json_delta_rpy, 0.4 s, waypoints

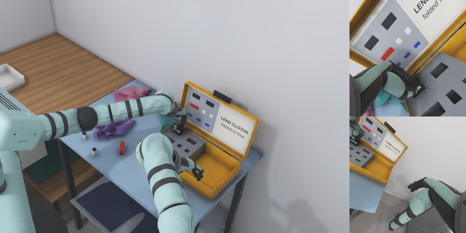R 516 -58 1083, 0 0 -100, 100 0 0, 81, tips 13 -10 103, 18 89 104, 3 90 105. L 718 337 891, 1 -1 -100, -92 -40 0, 15, tips 13 -23 104, 18 -50 106, 3 -51 106. Base. Camera 159 -637 1910, 36 66 -65, 90 -44 6

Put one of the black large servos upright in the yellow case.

{"right": {"position": {"x": -0.1, "y": 0.4, "z": 0.2}, "rotation": {"roll": 0.0, "pitch": -0.1, "yaw": 0.0}}, "left": {"position": {"x": 0.0, "y": 0.4, "z": -7.9}, "rotation": {"roll": 0.5, "pitch": 0.5, "yaw": -0.5}, "grip": 0.00, "thumb": {"thumb_x": 3.3, "thumb_y": -21.0, "thumb_z": -7.0}, "index": {"index_x": -0.8, "index_y": 15.1, "index_z": -6.0}, "middle": {"middle_x": 0.2, "middle_y": 4.9, "middle_z": -1.7}}}
